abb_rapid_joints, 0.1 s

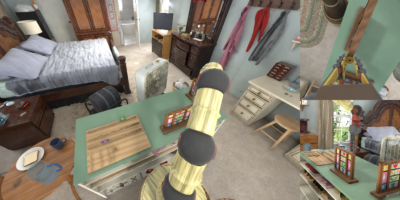R joints 63 25 23 70 0 61 -162, 341 -601 266, 0 0 -100, 99 16 0, 24. Torso joints 293. Base. Camera 40 132 950, 56 -45 -69, -63 -78 0
MoveAbsJ [62.8,24.8,23.3,70.3,0.2,61.5,-162.3], vmax, fine, tool0;
g_MoveTo 24.3;
Set_torso [293.1];
Set_base [0.0,0.0,0.0];

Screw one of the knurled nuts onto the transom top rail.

MoveAbsJ [62.8,24.9,23.4,70.3,0.2,61.2,-162.3], vmax, fine, tool0;
g_MoveTo 0.0;
Set_base [0.2,0.0,0.0];
